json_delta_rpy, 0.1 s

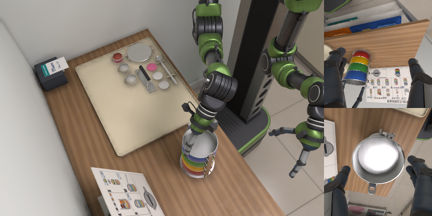R 524 267 211, 1 1 -100, -99 -17 -1, 121, tips 0 -70 147, 12 69 148, -12 68 147. L 343 477 203, 38 -19 -91, 45 89 0, 126, tips 0 75 145, 12 -74 147, -12 -74 147. Base. Camera 879 571 1139, -30 -44 -85, -79 62 -4

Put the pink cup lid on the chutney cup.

{"right": {"position": {"x": -3.5, "y": -13.5, "z": 0.9}, "rotation": {"roll": 0.0, "pitch": 0.0, "yaw": -1.6}, "grip": 0.84, "thumb": {"thumb_x": 0.0, "thumb_y": 2.1, "thumb_z": -0.1}, "index": {"index_x": 0.0, "index_y": -2.1, "index_z": -0.3}, "middle": {"middle_x": 0.0, "middle_y": -2.4, "middle_z": 0.2}}}
